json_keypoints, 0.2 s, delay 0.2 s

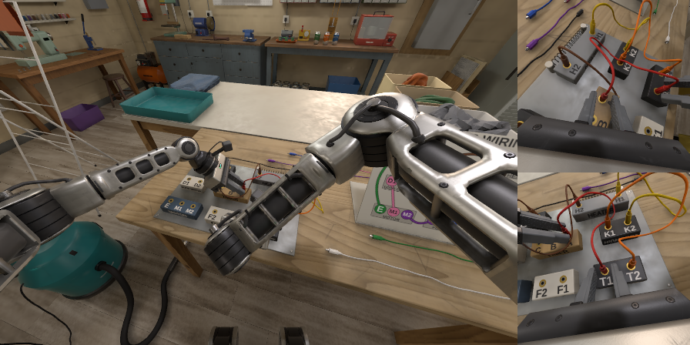R 367 13 857, 65 -17 -74, -26 -97 0, 26. L 491 59 856, 0 -67 -74, -100 0 1, 26. Base. Head 0 45. Camera 121 0 1294, 71 0 -71, 0 -100 0
{"right": {"points": [289.2, 33.3, 946.0, 373.1, 34.9, 857.1, 361.2, -9.8, 857.1]}, "left": {"points": [491.6, 139.9, 944.7, 468.4, 59.4, 855.8, 514.0, 59.5, 855.5]}, "base": [0.0, 0.0, 0.000], "head": [0.002, 0.785]}

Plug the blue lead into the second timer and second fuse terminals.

{"right": {"points": [283.7, 35.1, 1042.8, 361.9, 37.9, 948.9, 350.1, -6.9, 949.1]}, "left": {"points": [493.3, 153.5, 1037.0, 469.5, 73.1, 948.2, 515.2, 73.2, 947.6]}}
